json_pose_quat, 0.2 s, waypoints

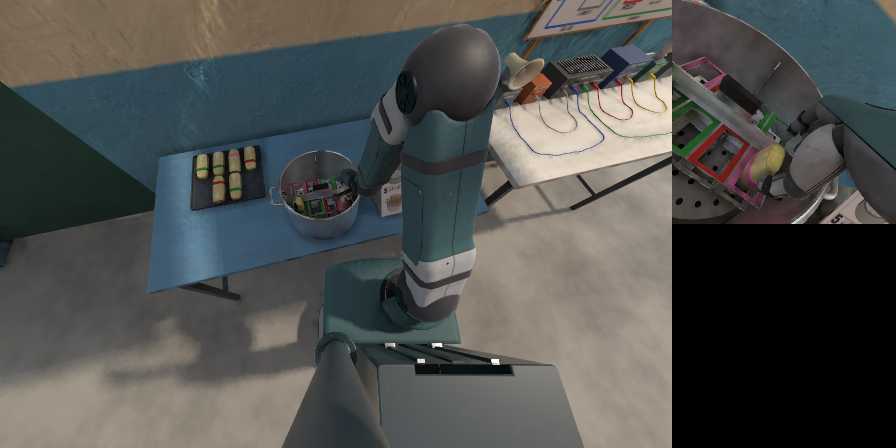R 447 141 184, -2 7 -100, 98 20 0, 34, tips 15 13 124, 15 81 125, 6 44 74. Base. Head 0 66. Camera 0 173 890, 41 0 -91, 0 -100 0
{"arm": {"position": [0.447, 0.141, 0.184], "rotation": [0.030, -0.632, -0.774, -0.023], "gripper": 0.034, "thumb": [0.015, 0.013, 0.124], "index": [0.015, 0.081, 0.125], "middle": [0.006, 0.044, 0.074]}, "base": [0.000, 0.000, 0.000], "head": [0.004, 1.150]}

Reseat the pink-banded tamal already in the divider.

{"arm": {"position": [0.447, 0.141, 0.170], "rotation": [0.029, -0.632, -0.774, -0.024], "gripper": 0.035, "index": [0.015, 0.080, 0.125]}}
